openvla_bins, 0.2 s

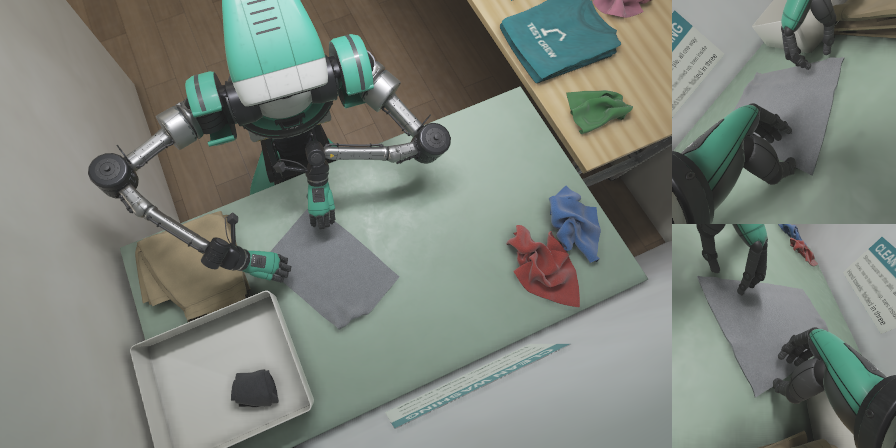R -184 122 1187, 7 28 96, 99 7 -9, 33, tips 12 25 124, 22 72 125, 3 75 125, -13 77 122, -28 77 110. L -60 -27 1230, 1 33 94, -9 -94 33, 39, tips 12 -20 122, 25 -75 129, 2 -73 126, -13 -75 122, -29 -78 110. Base. Camera 1206, -2 -29 -96

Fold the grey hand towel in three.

129 128 127 128 126 127 127 130 127 128 126 129 128 128 128 128 128 129 128 128 130 128 128 127 127 128 128 128 132 129 128 129 127 126 127 128 123 129 128 127 128 129 127 127 128 128 128
